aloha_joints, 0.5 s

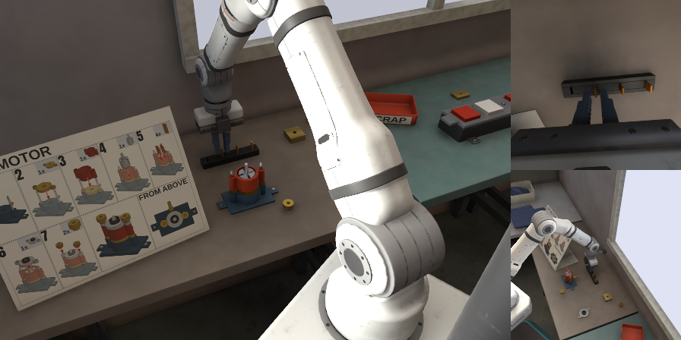R joints 21 40 99 0 41 8, 582 -197 48, 0 0 -100, -48 -88 0, 14. Torso joints 496. Camera -44 389 698, 50 -57 -65, -77 -64 -3
[0.361, 0.703, 1.727, -0.001, 0.712, 0.145, 0.13, 0.496]

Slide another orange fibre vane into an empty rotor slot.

[0.361, 0.703, 1.726, -0.001, 0.714, 0.145, 0.07, 0.496]
